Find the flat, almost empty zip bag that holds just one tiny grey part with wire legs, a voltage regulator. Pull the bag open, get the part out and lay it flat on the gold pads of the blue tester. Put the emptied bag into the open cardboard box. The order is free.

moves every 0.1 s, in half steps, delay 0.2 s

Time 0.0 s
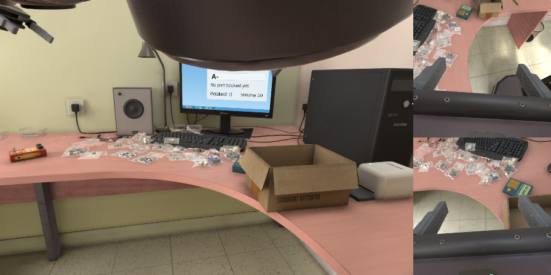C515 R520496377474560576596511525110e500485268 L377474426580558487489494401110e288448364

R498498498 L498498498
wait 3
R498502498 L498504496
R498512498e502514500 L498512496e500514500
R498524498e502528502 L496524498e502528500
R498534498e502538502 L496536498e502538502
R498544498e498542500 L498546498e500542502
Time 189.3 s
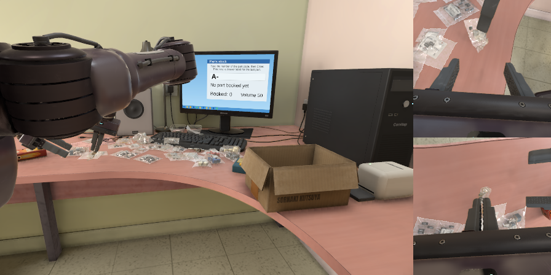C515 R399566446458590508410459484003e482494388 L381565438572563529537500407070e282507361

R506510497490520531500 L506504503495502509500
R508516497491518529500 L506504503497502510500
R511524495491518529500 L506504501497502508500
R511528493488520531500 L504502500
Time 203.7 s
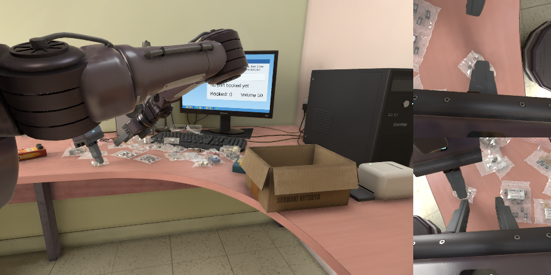C515 R420561452426564519525500597040e505490371 L404578444531595498492500400000e338493385

hold
hold
hold
hold
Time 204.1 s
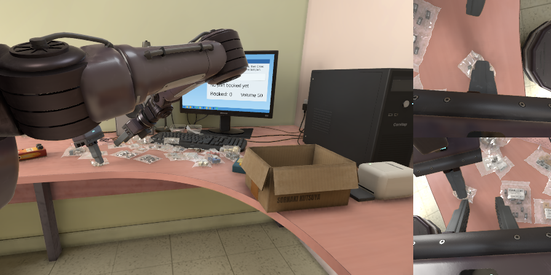C515 R420561452426564519525500597040e505490371 L404578444531595498492500400000e338493385

hold
hold
hold
hold
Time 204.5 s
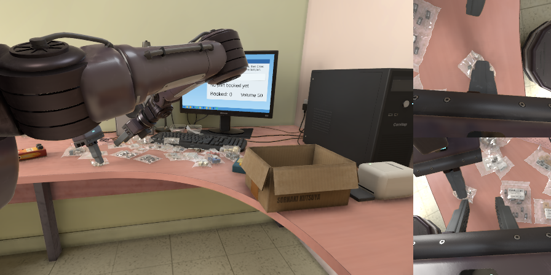C515 R420561452426564519525500597040e505490371 L404578444531595498492500400000e338493385

hold
hold
hold
hold
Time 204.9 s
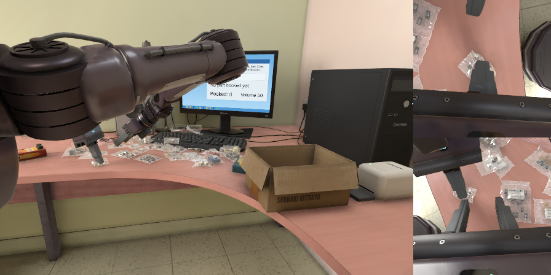C515 R420561452426564519525500597040e505490371 L404578444531595498492500400000e338493385

hold
hold
hold
hold
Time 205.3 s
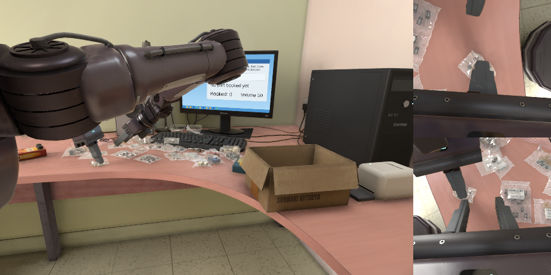C515 R420561452426564519525500597040e505490371 L404578444531595498492500400000e338493385

hold
R498510500503508508520 L497504492500506502510
R498524502506516519500 L497504490500512504513
R500528502508518521500 L497506488502514504500
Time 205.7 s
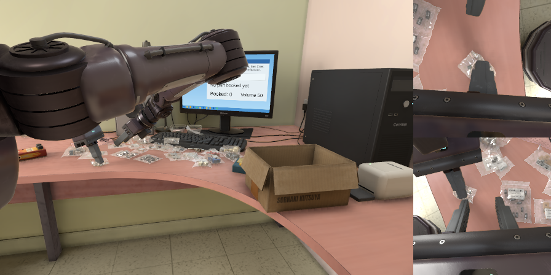C515 R419563452424560523530500596040e506492370 L404578444530595497489500401000e339492385

R500522502508516519500 L496506485502514504520
R498512500505510513500 L494506485499514506500
L493506487499514506508
R498498500 L493506487500514504500
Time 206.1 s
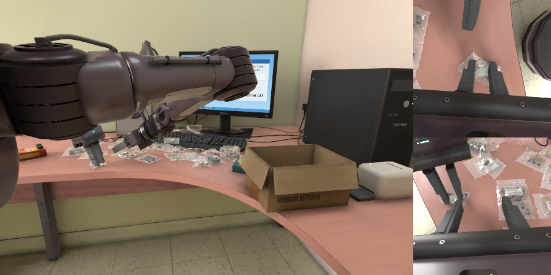C515 R419567453420550533539500592060e510499367 L403578442526596495478500402026e341491385

L494506485500512504500
hold
L497506494500502502500
hold
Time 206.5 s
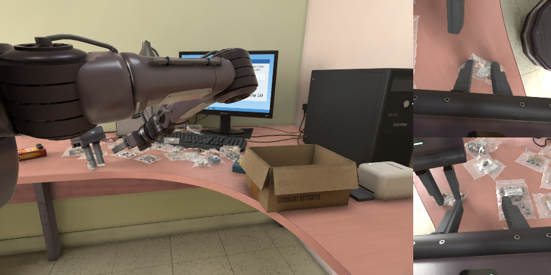C515 R419567453420550533539500592060e509500367 L403578441523597493472500404027e343490385

hold
hold
hold
hold
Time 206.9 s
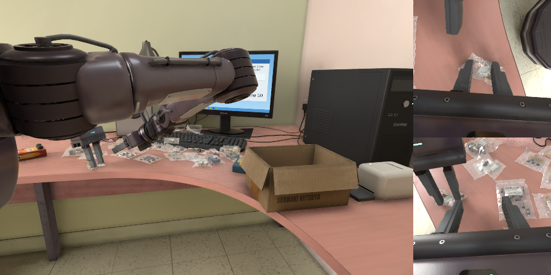C515 R419567453420550533538500592060e509500367 L403578441523597493472500404027e343490385

hold
hold
hold
hold
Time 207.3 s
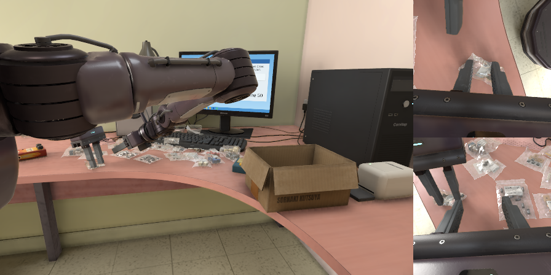C515 R419567453420550533538500592060e509500367 L403578441523597493472500404027e343490385

hold
hold
hold
hold
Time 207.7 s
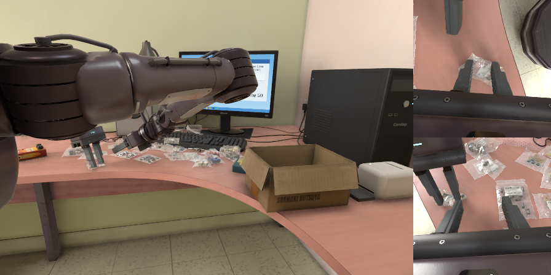C515 R419567453420550533538500592060e509500367 L403578441523597493472500404027e343490385

L496506496500500500500
hold
hold
hold
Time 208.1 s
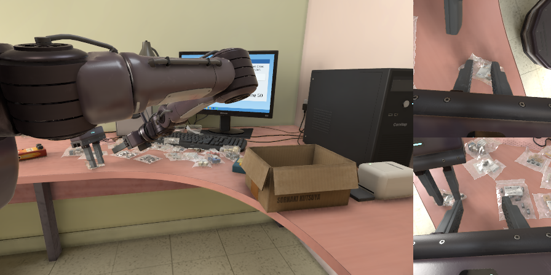C515 R419567453420550533538500592060e509500367 L403578441523597493471500404027e343489385

hold
hold
hold
hold
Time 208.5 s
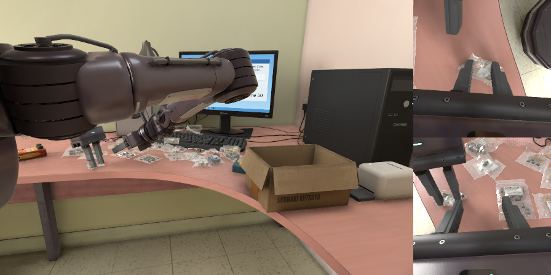C515 R419567453420550533538500592060e509500367 L403578441523597493471500404027e343489385

hold
hold
hold
hold
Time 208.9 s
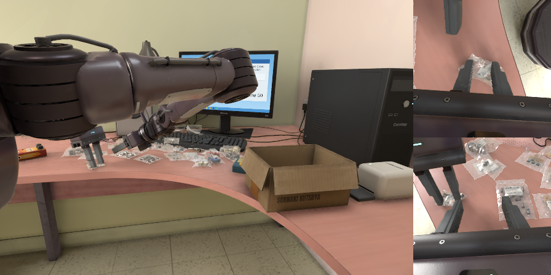C515 R419567453420550533538500592060e509500367 L403578441523597493471500404027e343489385

hold
hold
hold
hold
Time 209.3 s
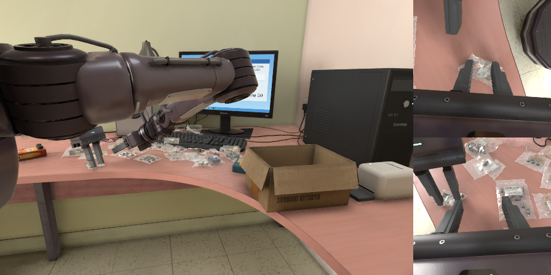C515 R419567453420550533538500592060e509500367 L403578441523597493471500404027e343489385

hold
hold
hold
hold
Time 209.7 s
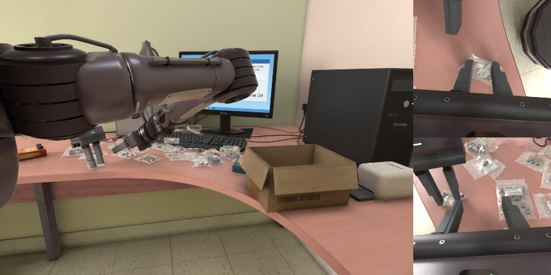C515 R419567453420550533538500592060e509500367 L403578441523597493471500404027e343489385

hold
hold
hold
hold
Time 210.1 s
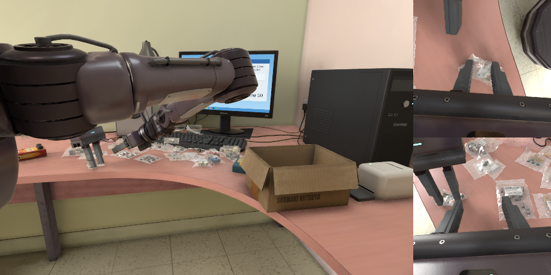C515 R419567453420550533538500592060e509500367 L403578441523597493471500404027e343489385

hold
hold
hold
hold
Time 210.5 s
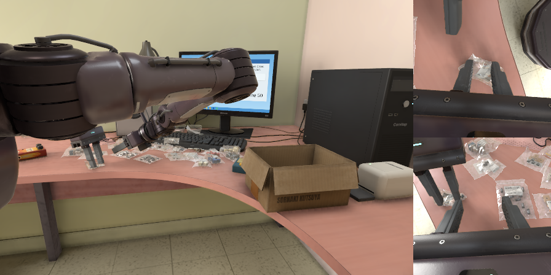C515 R419567453420550533538500592060e509500367 L403578441523597493471500404027e343490385

hold
hold
hold
hold
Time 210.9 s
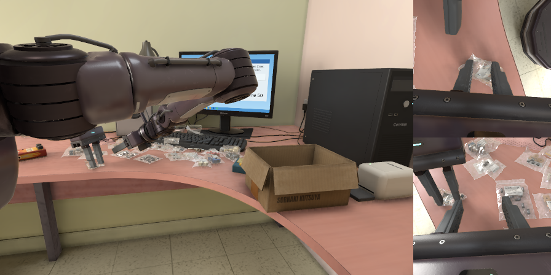C515 R419567453420550533538500592060e509500367 L403578441523597493471500404027e343490385

hold
hold
hold
hold
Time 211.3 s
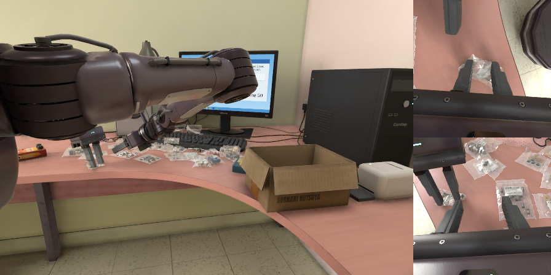C515 R419567453420550533538500592060e509500367 L403578441523597493471500404027e343490385

hold
hold
hold
hold
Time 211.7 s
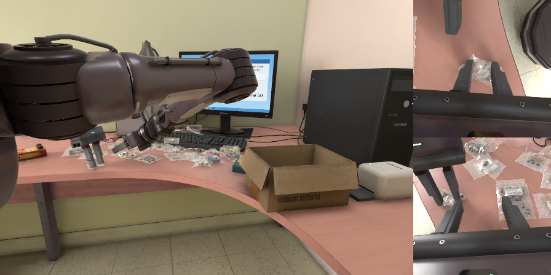C515 R419567453420550533538500592060e509500367 L403578441523597493471500404027e343490385

hold
hold
hold
hold
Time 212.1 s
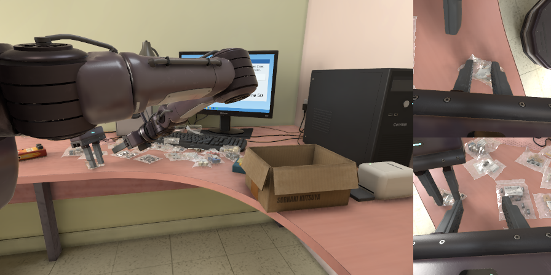C515 R419567453420550533538500592060e509500367 L403578441523597493471500404027e343490385

hold
hold
hold
hold
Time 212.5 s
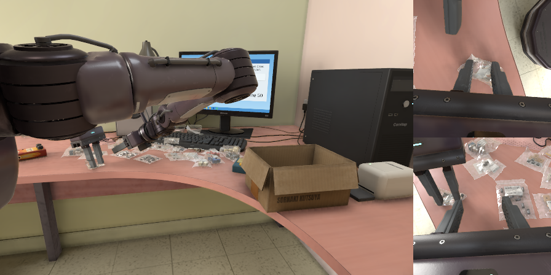C515 R419567453420550533538500592060e509500367 L403578441523597493472500404027e343490385

hold
hold
hold
hold
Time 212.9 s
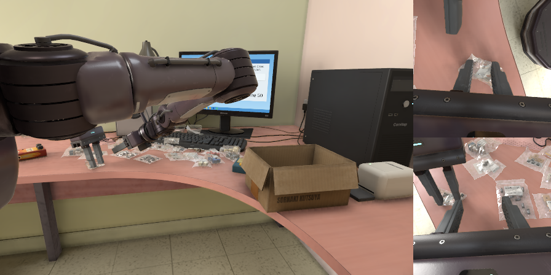C515 R419567453420550533538500592060e509500367 L403578441523597493472500404027e343489385

hold
hold
hold
hold
